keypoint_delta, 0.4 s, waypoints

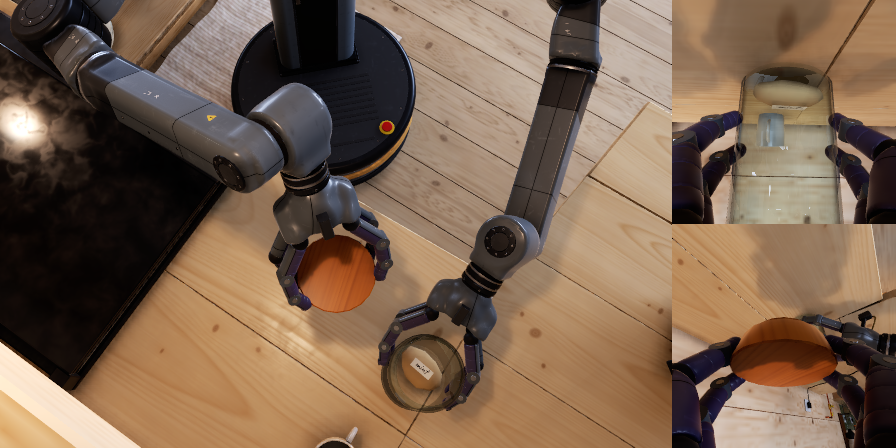R -3 871 169, 21 83 -52, 93 0 37, 94, tips 23 -57 176, 22 56 176, -22 57 176, -22 -58 176. L 132 1033 38, -48 51 -72, 83 0 -56, 103, tips 22 63 176, 22 -59 176, -22 -58 176, -22 64 176. Camera 1101, -1 96 27, 100 1 0

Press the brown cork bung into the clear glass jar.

R598471406527499502493499504t500535494i500448488m500450488r500553488 L500500500488500508512500492t500462496i500552490m500552489r500446492
